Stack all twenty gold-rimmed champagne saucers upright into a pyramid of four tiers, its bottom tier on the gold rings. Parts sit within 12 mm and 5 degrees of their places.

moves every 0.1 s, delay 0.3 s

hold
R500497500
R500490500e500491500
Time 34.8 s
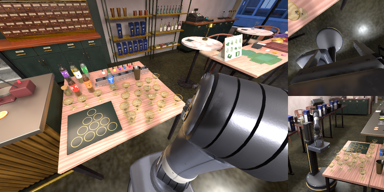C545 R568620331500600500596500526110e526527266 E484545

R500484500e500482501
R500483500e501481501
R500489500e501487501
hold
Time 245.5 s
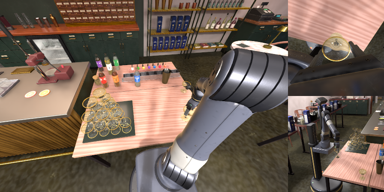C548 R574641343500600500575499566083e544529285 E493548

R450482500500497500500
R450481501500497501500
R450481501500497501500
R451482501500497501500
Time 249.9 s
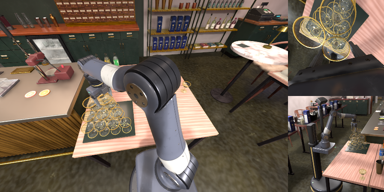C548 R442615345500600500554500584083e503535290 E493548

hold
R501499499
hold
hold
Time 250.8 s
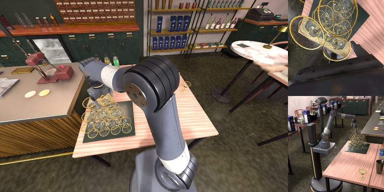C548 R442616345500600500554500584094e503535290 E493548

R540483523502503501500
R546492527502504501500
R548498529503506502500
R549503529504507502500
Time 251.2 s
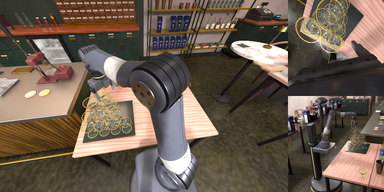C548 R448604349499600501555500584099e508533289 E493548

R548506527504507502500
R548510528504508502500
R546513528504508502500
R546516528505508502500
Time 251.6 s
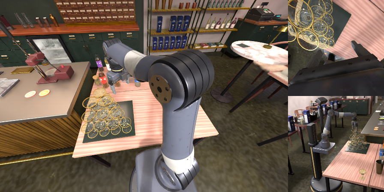C548 R469603361497600505561498579099e516531288 E493548

R546517527505508502500
R545517527504508502500
R545518527504508501500
R545518526504507501500
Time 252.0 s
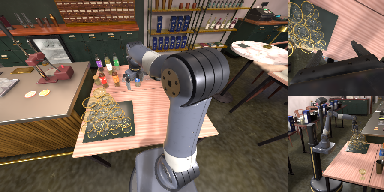C548 R489608373494599512570496571099e522530289 E493548

R545517526505507502500
R546517528505508502500
R546517528504508502500
R545517527504508502500
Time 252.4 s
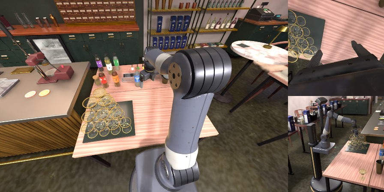C548 R509616385493598518578494562099e527532295 E493548

R545517526505508502500
R544517526505508502500
R545518527504508502500
R545517527504508502500
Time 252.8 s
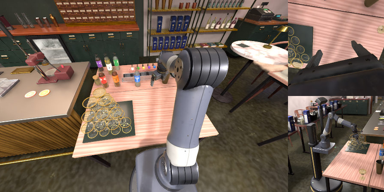C548 R529624397492597525585493552099e533535304 E493548

R545517527505507502500
R545517527505508502500
R545517527504508502500
R545517527504508502500
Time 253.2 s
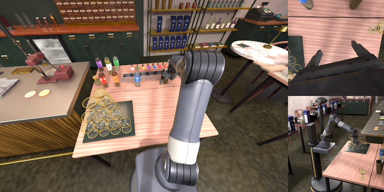C548 R549632408492595531591494541099e540541313 E493548

R545517526505507502500
R545517527505507502500
R545517527504508502500
R544517527504508502500
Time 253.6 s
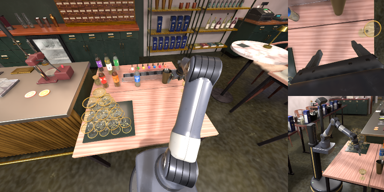C548 R569640420493592538595495530099e550551324 E493548

R544516526505508502500
R545518526505508502500
R543520526505508502500
R533523520504507502500
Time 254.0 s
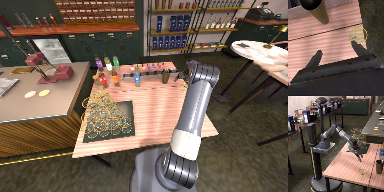C548 R589648432495590544598497519099e560565333 E493548

R523525514504507501500
R513520509503505501500
R508514505502503501500
R504507501
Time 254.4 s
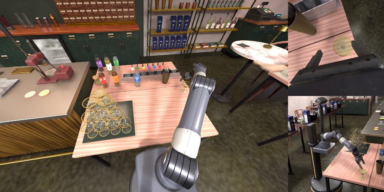C548 R607658442497587550600499507099e570585340 E493548

R501502499501501500500
R499499499
hold
hold
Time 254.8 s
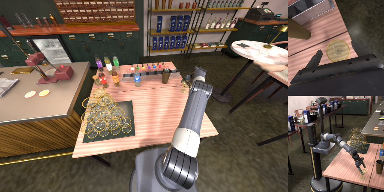C548 R611665445499585553600501502099e573593342 E493548

hold
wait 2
R498498498
hold
hold
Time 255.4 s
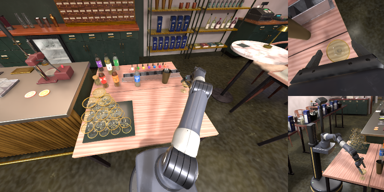C548 R611665445499585553600500501099e573593342 E493548

hold
R500503498
R500506498
R500509497
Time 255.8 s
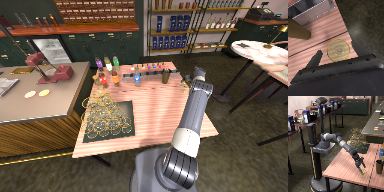C548 R610664445499585553600500501099e572592341 E493548

R500511497500500500497
R501511498
R500509499500500500497
R499505499
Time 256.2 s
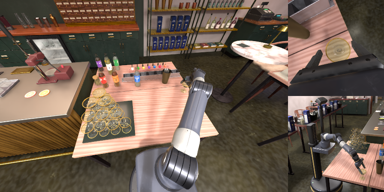C548 R611668444499585553600500501099e573593342 E493548

R499501499
hold
R500499499500500500497
hold
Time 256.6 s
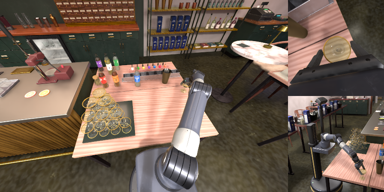C548 R611672444499585553600501501093e573595342 E493548

R500499499500500499497
hold
R499498499501500500497
hold
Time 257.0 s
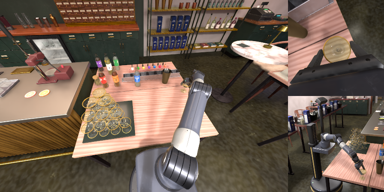C548 R611672444499585553600500501087e573595342 E493548

R500499499500500500497
hold
hold
hold
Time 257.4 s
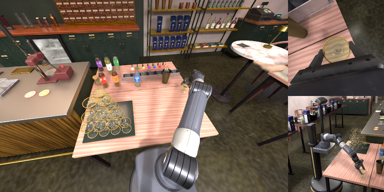C548 R611671444499585553600500501083e573594342 E493548

hold
R499492499
R498483499
R495470497
R490462493
R479460487500499500500
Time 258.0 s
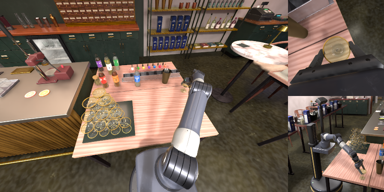C548 R611670444499585553600500501083e573594342 E493548

R467463481500498500500
R459468477500498500500
R455473475500497500500
R455476475500496500500
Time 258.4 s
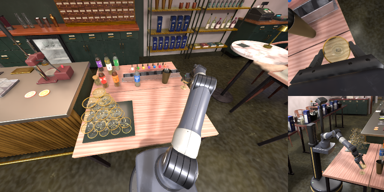C548 R604655440499585553600500502083e569580338 E493548

R455476475500496500500
R454476475499496500500
R455476475499496501500
R456476475500495501500
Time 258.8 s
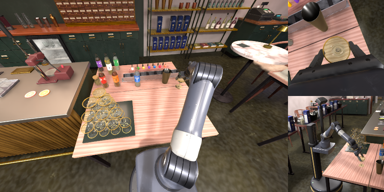C548 R585643431497585553600500507083e559560329 E493548

R455476475500495500500
R454476475500496500500
R455476475500496500500
R455476475500495500500
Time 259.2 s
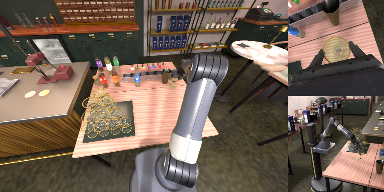C548 R565633420493585553599500513083e549546318 E493548

R456477476500495501500
R456477476499496501500
R456476476499496500500
R455476476500496500500
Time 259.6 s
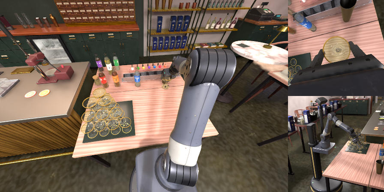C548 R545623410490585552598500520083e540537306 E493548

R456477475500496500500
R456477475500495500500
R456476476500495501500
R456476476500495501500
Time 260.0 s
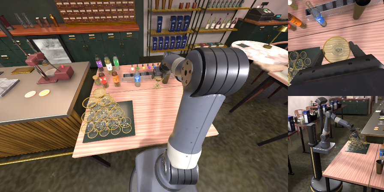C548 R525613400487585551597500525083e533531293 E493548

R456477476500496500500
R456477476500496500500
R456476476500495501500
R456476476500495501500
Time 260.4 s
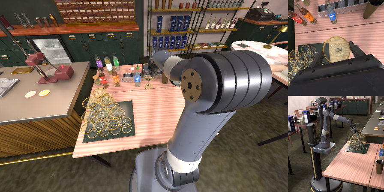C548 R505603390483585550595500532083e530528282 E493548

R456477476500496500500
R455476476500496500500
R456478476499496501500
R455480475499495501500
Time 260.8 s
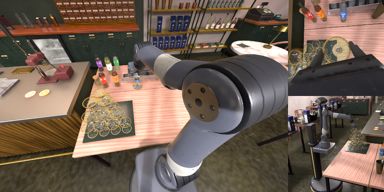C548 R486593380480585549593500538083e529527275 E493548

R454483475500495500500
R454488475500495500500
R452491474500495501500
R452493474500496501500
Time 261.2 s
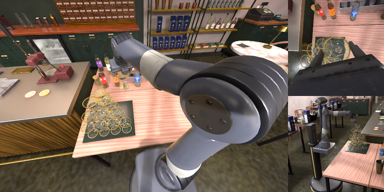C548 R465584370477585548590500543083e527526272 E493548

R454495474500496500500
R459500477500496500500
R467504481500496501500
R477505487500497501500
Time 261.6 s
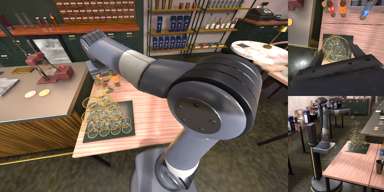C548 R444580359474585546587500549083e522527274 E493548

R485505492
R493502496500499500500
R499500498
hold
